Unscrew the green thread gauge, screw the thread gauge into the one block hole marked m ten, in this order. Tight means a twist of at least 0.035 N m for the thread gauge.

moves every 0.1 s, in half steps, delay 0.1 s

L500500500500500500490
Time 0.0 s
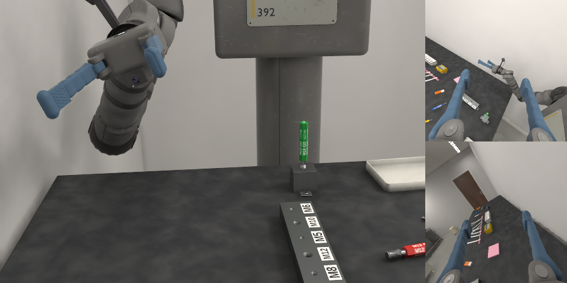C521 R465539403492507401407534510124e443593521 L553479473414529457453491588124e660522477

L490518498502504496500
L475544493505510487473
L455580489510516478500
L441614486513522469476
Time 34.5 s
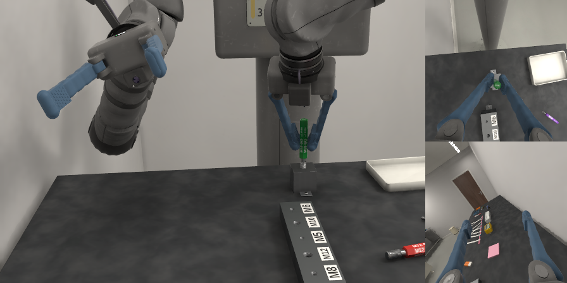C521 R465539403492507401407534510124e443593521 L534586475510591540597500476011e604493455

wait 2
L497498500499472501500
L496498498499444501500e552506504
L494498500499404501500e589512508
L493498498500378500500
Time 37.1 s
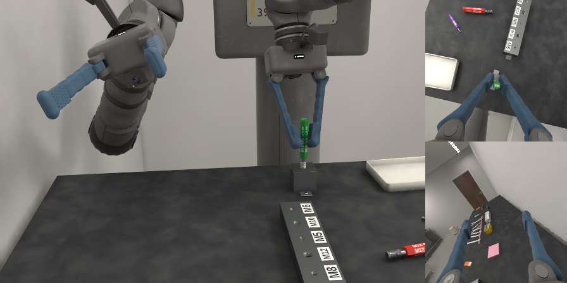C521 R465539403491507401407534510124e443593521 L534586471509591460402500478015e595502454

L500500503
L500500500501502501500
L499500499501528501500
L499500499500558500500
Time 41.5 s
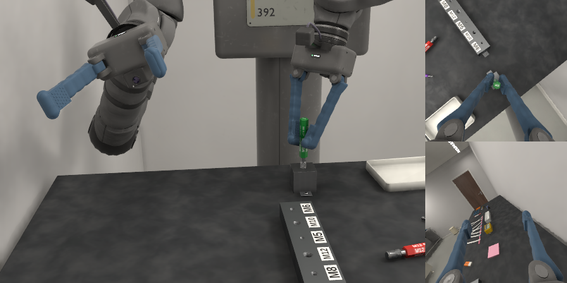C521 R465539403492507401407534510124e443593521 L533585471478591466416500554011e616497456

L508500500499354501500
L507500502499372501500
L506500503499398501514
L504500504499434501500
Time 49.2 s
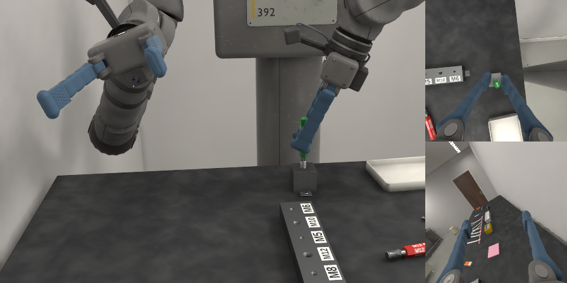C521 R465539403492507401407534510124e443593521 L533585473463592514537500593025e632490463

L502498509501624501500
L504498507501628501500
L504498507501616501500
L503498506503594500475
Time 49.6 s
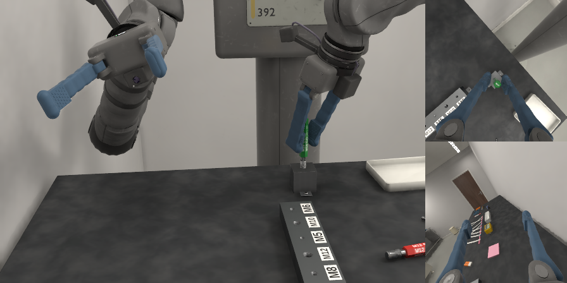C521 R465539403491507401407534510124e443593521 L533585474479592534585500552025e624494459

L501498504501562501500
hold
hold
hold
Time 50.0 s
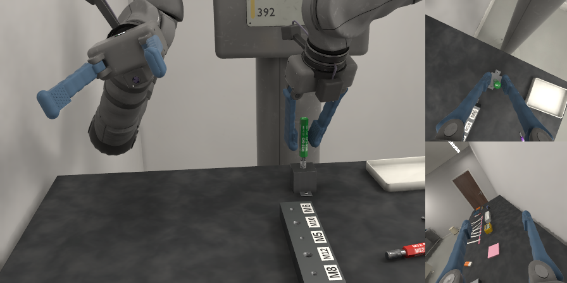C521 R465539403492507401407534510124e443593521 L533585475488591539596500528012e618494457

hold
hold
hold
L499500499500474500500
L497500497500444500500
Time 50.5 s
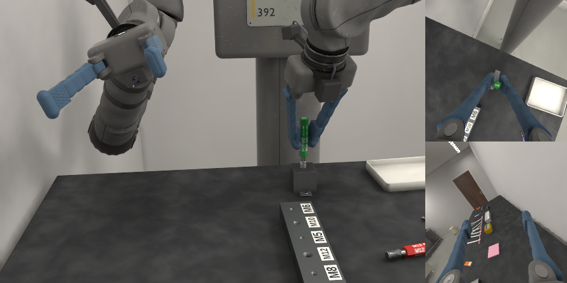C521 R465539403492507401407534510124e443593521 L533585475488591539596500530011e618494457

L496500496500408500500
L496500496500386500500e577490528
L496500493501378499500
L497500494503378500500
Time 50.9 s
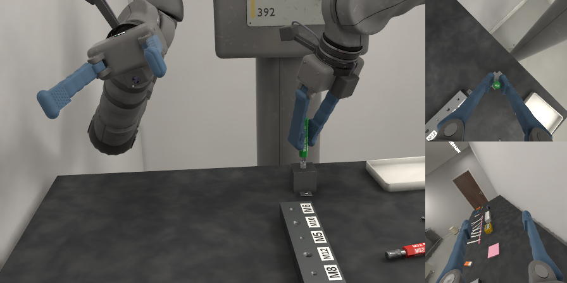C521 R465539403492507401407534510124e443593521 L532585474470592527568501573011e629493461

L497500494503382500500e541484522
L500500494503386500500e526490514
L500500494503390500500e513500505
L503500494503388500500
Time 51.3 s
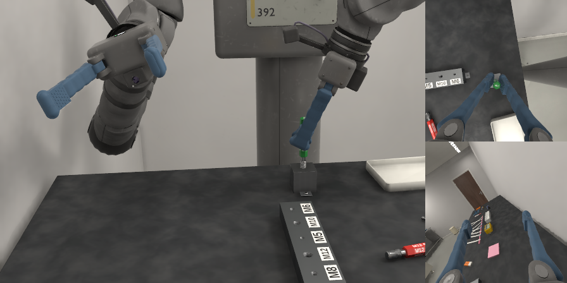C521 R465539403492507401407534510124e443593521 L532585473460592505514501599011e634491463

L503500494501382501500
L503500494501374501500
L506502495501364501500e420524465
L507502496501356501500e386518461
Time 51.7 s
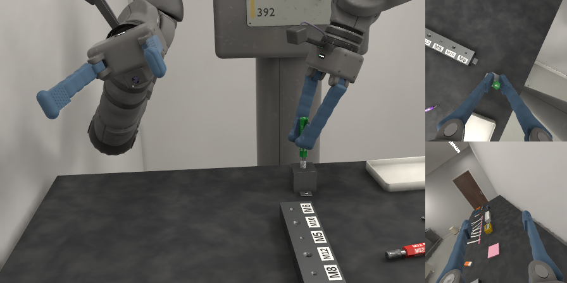C521 R465539403492507401407534510124e443593521 L532585472465591480452501588011e628494460

L507502496501350501500e360514462
L509500498500346503500e349516467
L508500500500346503500e351522476
L510500502500346503500e365530485
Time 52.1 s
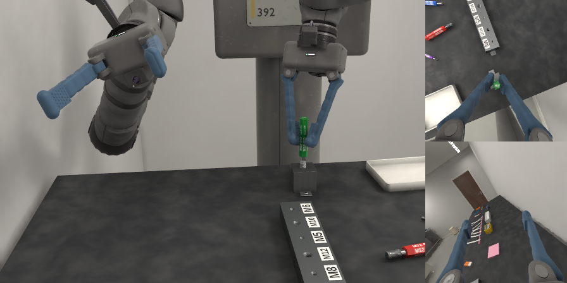C521 R465539403491507401407534510124e443593521 L533585471489591461404501528011e607496455

L508500503499346501500
L508500506499350501500
L507500507499368501500
L504500507499394501514
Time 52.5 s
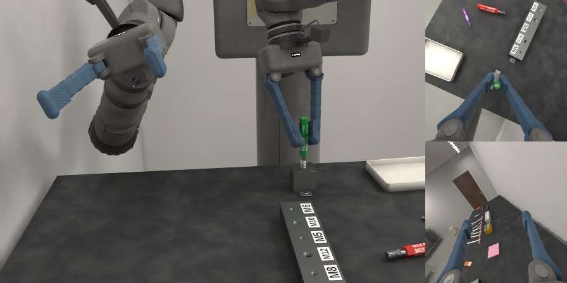C521 R465539403491507401407534511124e443593521 L535585471520591465412501452011e591501454

L501500507499432501500
hold
hold
L500502500500500500500
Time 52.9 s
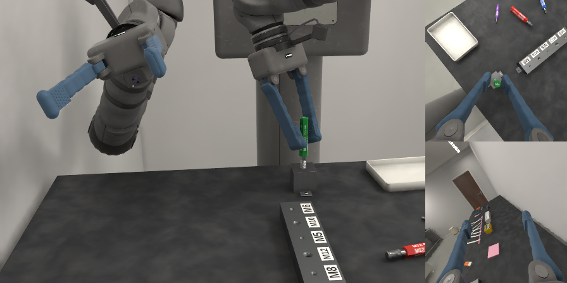C521 R465539403492507401407534510124e443593521 L535585472529591471430500429025e588505454

L499500499500526500500
L497500497500556500500
L496500496500594500500
L494500497500624500500
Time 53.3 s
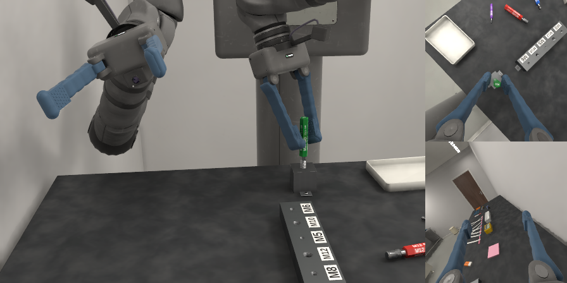C521 R465539403492507401407534510124e443593521 L535585472522591466416500446025e590502454

L493500498500644500500
L493500501500652500500
L493500504500654500500
L491498505501656501500
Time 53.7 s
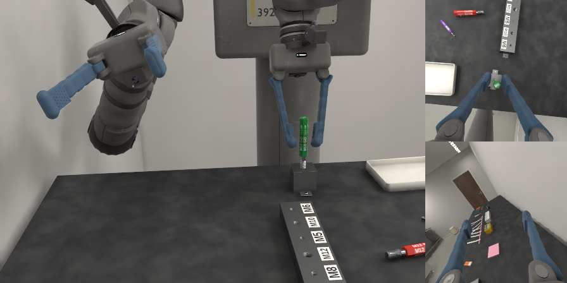C521 R465539403492507401407534510124e443593521 L534585471492591460402501520025e604496455

L493498507501656501500
L494498508501656501500e655486543
L494498508500646503500e624478544
L495498507500636503500e583458541
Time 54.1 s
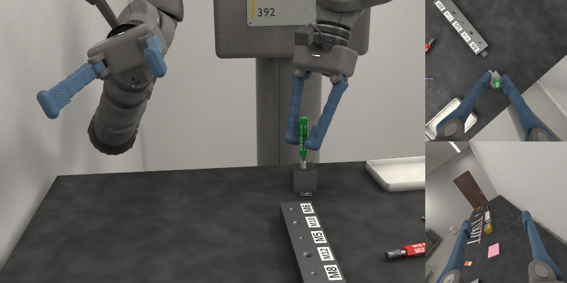C521 R465539403492507401407534510124e443593521 L533585472467592479448501585025e627494460

L497496506501624504500e548456532
L497496503503616503500
L497496503503612503500
L497496503501610504500
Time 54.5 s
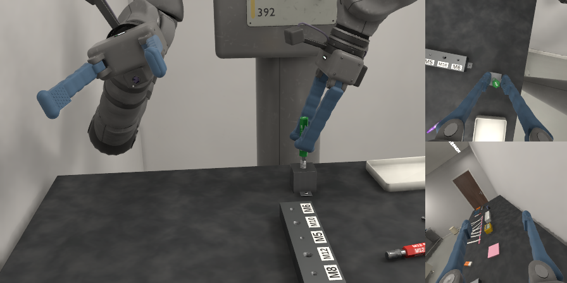C521 R465539403492507401407534510124e443593521 L533585473461592504509500600025e633488464

L498498504500612503500
L500498506501616501500e473538479
L501500507501626501500e456556470
L504498507501636501500e434548466
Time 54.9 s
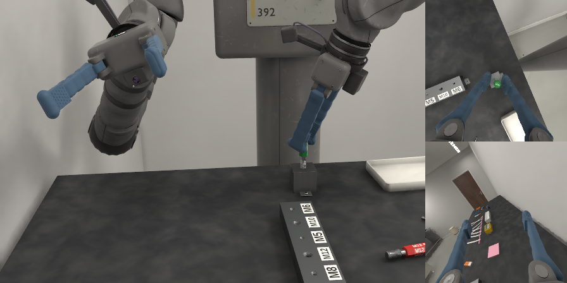C521 R465539403492507401407534510124e443593521 L533585474469592525563500577025e629493461

L507498507501646501500
L508498506501652501500
L507498505503638500500
L506500503503618500475
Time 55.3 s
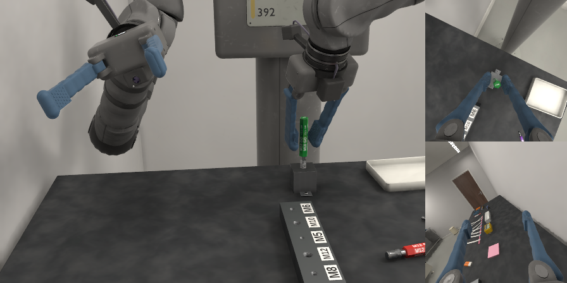C521 R465539403491507401407534511124e443593521 L534585475495592540599500512025e615495456

L503498500501582499500
hold
hold
hold
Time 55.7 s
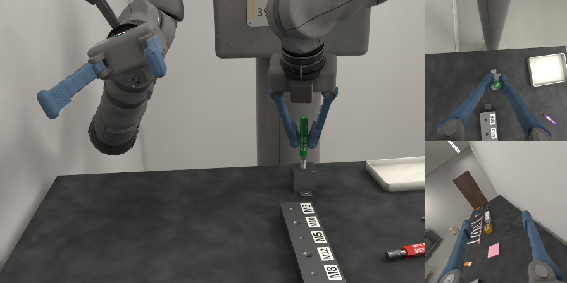C521 R465539403492507401407534510124e443593521 L534585475510591540597500477011e605493455

L499500499499482501500
L497500500499450501500
L494500500499410501500e586516508
L493500498500376500500
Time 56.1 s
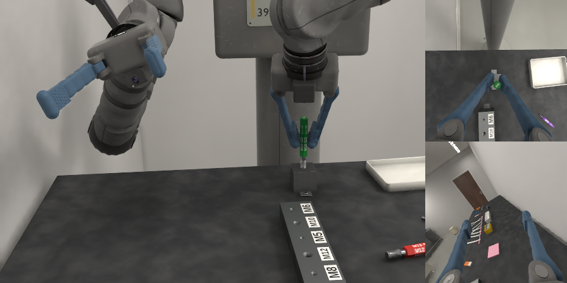C521 R465539403492507401407534510124e443593521 L534585475502592540600500496011e610495456

L492500497500358500500
L493500495501354499500
L495500494503358500500
L495498494503366500500
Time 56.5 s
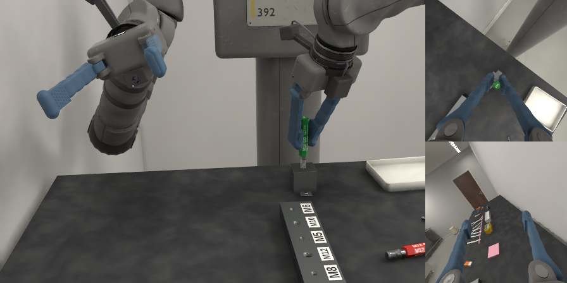C521 R465539403492507401407534510124e443593521 L533585474474592530577500564011e628497460

L497500494501374501500
L499500493501380501500e543494520
L500500494501382501500
L500500494504384502500
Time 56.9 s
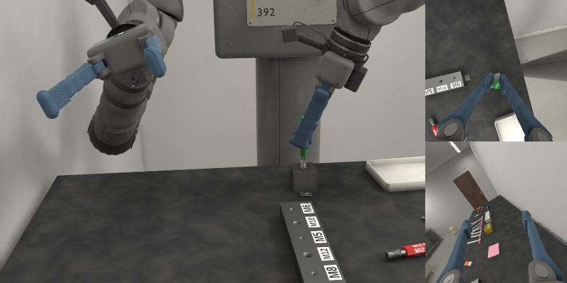C521 R465539403492507401407534510124e443593521 L532585473461592507522501598011e636496463

L503500494504380502500
L503500494504374502500
L506500495501364501500
L506500495501354501500e390516459
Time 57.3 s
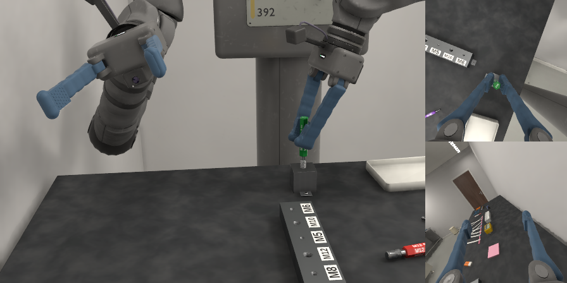C521 R465539403492507401407534510124e443593521 L532585472464592483459501591011e632498461

L507500496501344501500e358512456
L509500498501338501500e336510463
L510500499500336503500
L510500502499344501500
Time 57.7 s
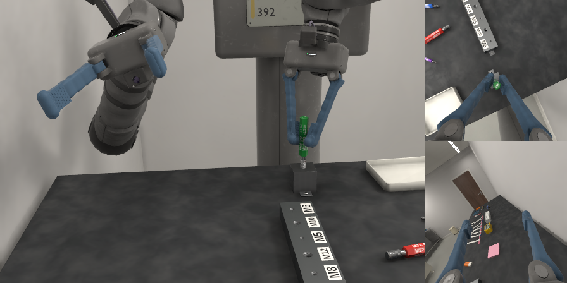C521 R465539403491507401407534510124e443593521 L533585471488592462405501531011e609500455

L508500503499358501500
L507500505499382501500
L505500506499404501500
L504500504499418501500
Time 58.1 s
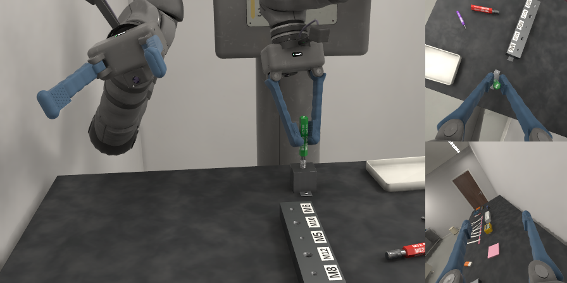C521 R465539403491507401407534510124e443593521 L535585471514591462406500465011e594504453

L503498506500428500500
L501498504500436500500
L501496504500448500500
L500496503500464500500
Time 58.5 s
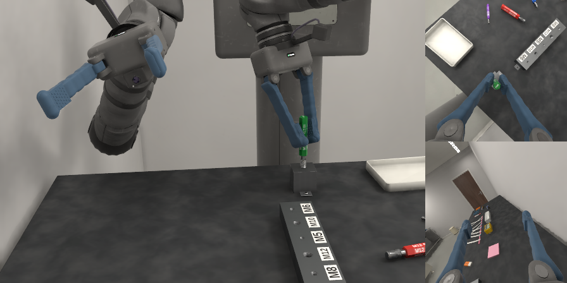C521 R465539403492507401407534510124e443593521 L535585472527591469425500434011e589507453

hold
hold
hold
hold
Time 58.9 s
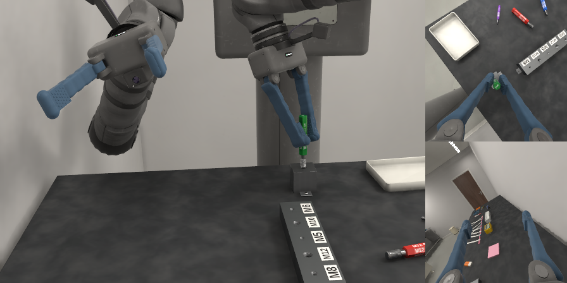C521 R465539403492507401407534510124e443593521 L535584472530591472431500428011e589508453

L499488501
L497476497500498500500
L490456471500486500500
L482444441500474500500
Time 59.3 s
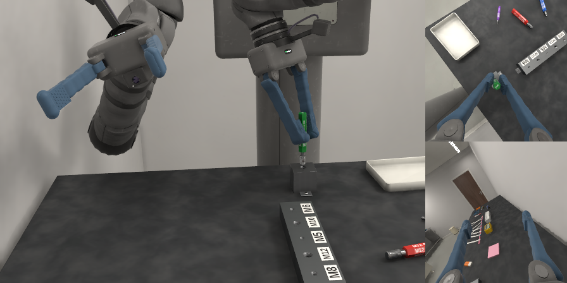C521 R465539403492507401407534510124e443593521 L535581471530591472432500427011e589506453

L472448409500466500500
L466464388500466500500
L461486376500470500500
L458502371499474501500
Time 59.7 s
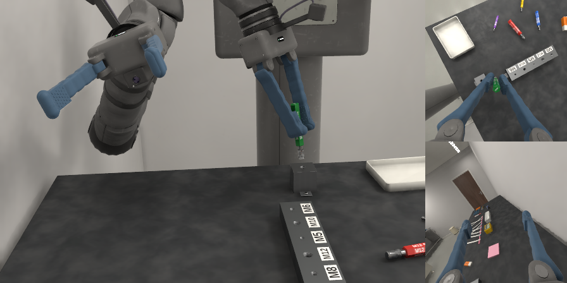C521 R465539403492507401407534510124e443593521 L530575456535591479446501416011e588502454

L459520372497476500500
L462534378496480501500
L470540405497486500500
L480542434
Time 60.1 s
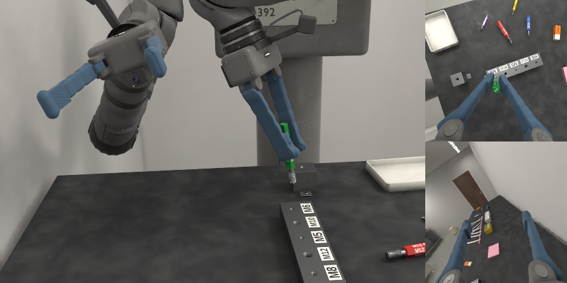C521 R465539403491507401407534510124e443593521 L524579438537591483457501410011e582504455

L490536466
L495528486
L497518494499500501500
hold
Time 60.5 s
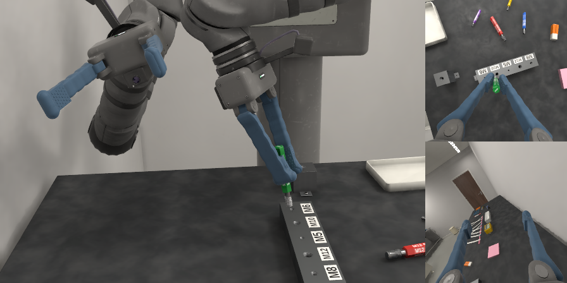C521 R465539403492507401407534510124e443593521 L523583433537591483458500409011e580507455

hold
L500502500
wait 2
L507502496504500507500
L513504491506500516500
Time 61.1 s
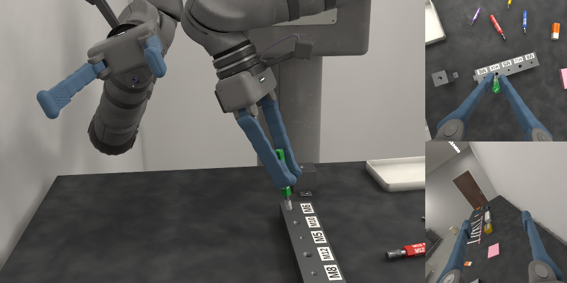C521 R465539403492507401407534510124e443593521 L523584433537591483458500409011e580508455

L522508483510500523500
L525514480513500529500
L522516483512500525500
L516518488
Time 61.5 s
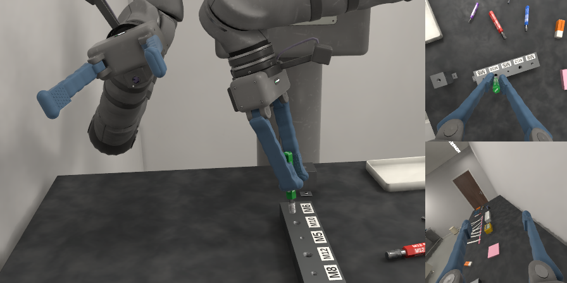C521 R465539403492507401407534510124e443593521 L525585431526596488458500409011e592512453

L509516495
L503514497
L500512500501500501500
L500512500
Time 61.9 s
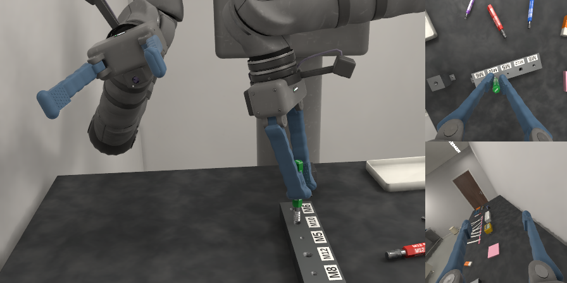C521 R465539403492507401407534510124e443593521 L527588430521597490458500409011e595515453

hold
hold
hold
L499502499500522500500
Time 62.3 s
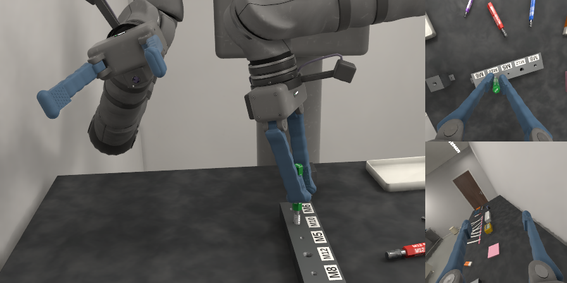C521 R465539403492507401407534510124e443593521 L527589430521597491458500409011e595516453

L497502497500548500500
L496504496500582500500e527494500
L496504496500604500500
L495504494500620500500
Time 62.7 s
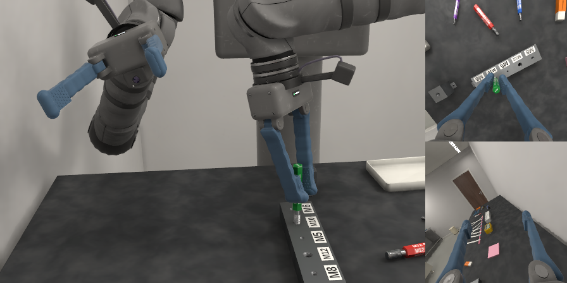C521 R465539403492507401407534510124e443593521 L527589430516597484431500428011e598514453

L493504495500628500500
L492504497500630500500
L493504498500630500500
L492504500499632499500
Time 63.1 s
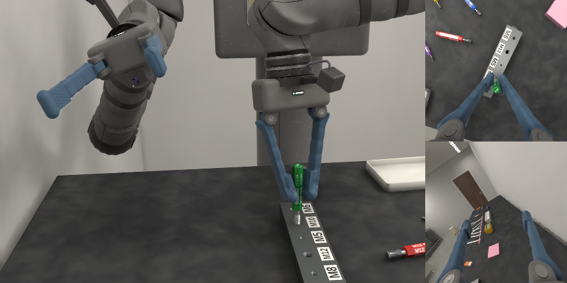C521 R465539403492507401407534510124e443593521 L525589429502597477401499487011e606512453

L493504501499632499500
L491504502499632499500
L493504504500632500500
L494504505500632500500
